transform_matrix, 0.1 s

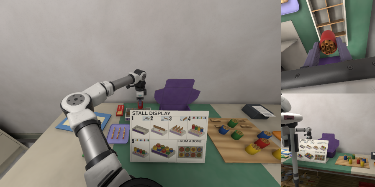R 794 5 1010, 0 -1 -100, 100 2 0, 38. Base. Camera 258 0 1481, 81 0 -58, 0 -100 0
matrix: -0.020 1.000 -0.002 0.794 1.000 0.020 -0.006 0.005 -0.006 -0.002 -1.000 1.010; gripper: 0.038
base: 0.000 0.000 0.000

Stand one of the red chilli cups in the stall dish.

matrix: -0.021 1.000 0.001 0.823 1.000 0.021 -0.002 0.035 -0.002 0.001 -1.000 1.009; gripper: 0.035
